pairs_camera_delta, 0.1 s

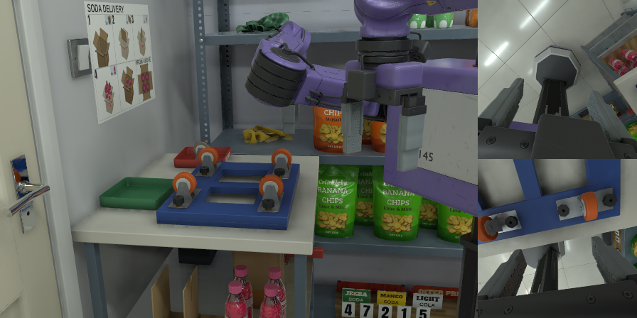R 134 -88 1219, 3 96 28, 22 -28 93, 94. L 192 -10 658, 3 96 28, -48 -23 85, 94. Base. Camera 447, -3 -96 -28

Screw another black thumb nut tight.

done
